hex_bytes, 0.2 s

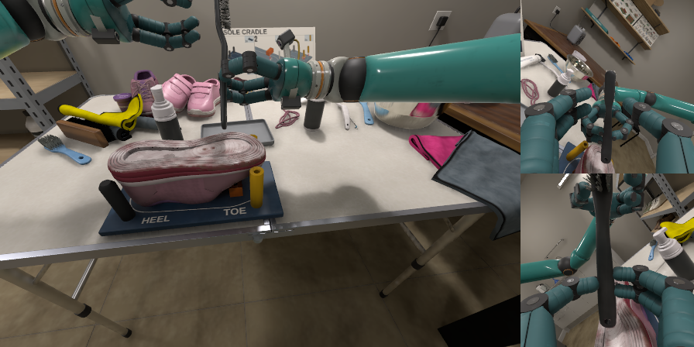R -66 100 335, -99 -4 -15, -15 64 75, 15, tips 0 -18 129, 12 13 130, -12 15 130. L -117 22 399, 99 4 15, 14 -65 -75, 40, tips 0 29 145, 12 -28 147, -12 -28 147. Base. Head -6 41. Camera 294, 0 66 75, 100 0 0

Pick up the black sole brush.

800800800800800800FF58008008008008008008008008008087FE82B800800800AE7800800800800800800800800800800800800800800
